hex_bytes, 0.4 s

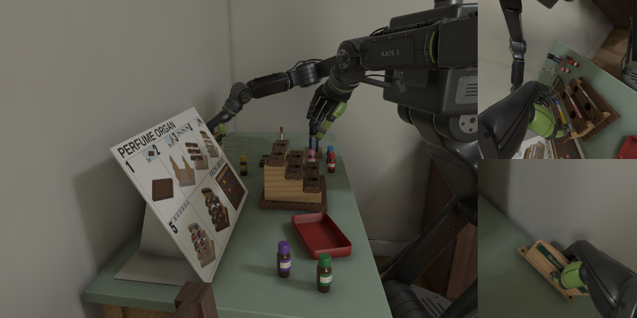R -101 334 1171, 0 100 0, -100 0 6, 3, tips 16 37 125, 21 57 126, 4 54 125, -13 50 122, -28 51 109. L 197 194 782, -40 90 15, -28 3 -96, 53, tips 15 -13 125, 21 -81 126, 4 -80 125, -12 -81 122, -27 -83 109. Base. Camera 1185, -1 31 95, 100 4 0

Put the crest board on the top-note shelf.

8017FC6E1800800800FFF8008008008097F47FB8008008008008008008008008008007FC800800800800742800800800800800800800800800800800800800800800800800800
